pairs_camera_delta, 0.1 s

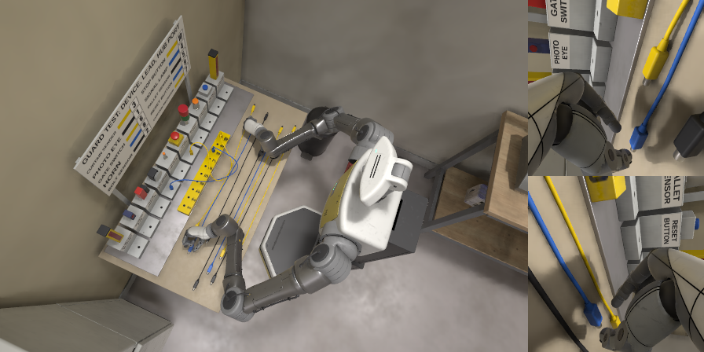R -52 -276 1731, 17 -39 91, -91 -41 0, 17, tips 15 27 134, 16 74 136, 7 47 80, -11 43 71. L -334 323 1494, -38 82 42, 90 43 -1, 13, tips 15 -30 135, 17 -72 136, 7 -47 80, -11 -44 71. Base. Camera 1580, 10 -33 -94

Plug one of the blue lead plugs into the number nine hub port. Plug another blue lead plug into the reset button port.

R: position x=-2 y=+6 z=+16 rotation rx=-0.1 ry=-0.1 rz=-0.3 grip=-5 thumb thumb_x=+1 thumb_y=+3 thumb_z=+1 index index_x=+0 index_y=-5 index_z=+0 middle middle_x=+0 middle_y=+1 middle_z=+0 ring ring_x=+0 ring_y=+1 ring_z=+0 | L: position x=-1 y=+4 z=+15 rotation rx=+0.3 ry=+0.0 rz=+0.2 grip=-6 thumb thumb_x=+1 thumb_y=-3 thumb_z=+0 index index_x=+0 index_y=+6 index_z=+0 middle middle_x=+0 middle_y=+0 middle_z=+0 ring ring_x=+0 ring_y=+0 ring_z=-1 | base forward=+0 left=+0 turn_left=+0.0
